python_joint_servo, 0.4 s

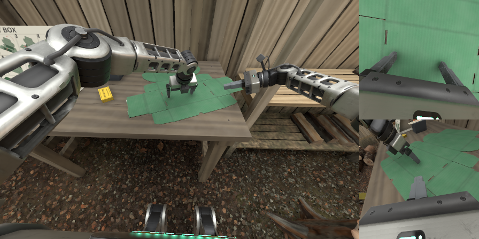R joints 77 41 -88 50 -25 65 -92, 607 -192 894, 21 89 -41, 97 -23 0, 0. L joints 97 -2 -120 53 89 -63 76, 622 22 838, 40 12 -91, 29 -96 0, 110. Torso joints 335. Base. Head 3 48. Camera 118 4 1206, 66 3 -75, 4 -100 0
right.servo_j([1.343, 0.712, -1.528, 0.867, -0.440, 1.143, -1.598])
right.gripper.move(0.000)
left.servo_j([1.688, -0.039, -2.092, 0.925, 1.554, -1.096, 1.334])
left.gripper.move(0.110)
torso.move(0.335)
base.move(0.000, 0.000, 0.000)
head.move(0.044, 0.845)

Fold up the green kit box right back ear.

right.servo_j([1.344, 0.712, -1.528, 0.866, -0.441, 1.143, -1.597])
left.servo_j([1.833, 0.116, -2.149, 1.472, 1.444, -1.032, 1.586])
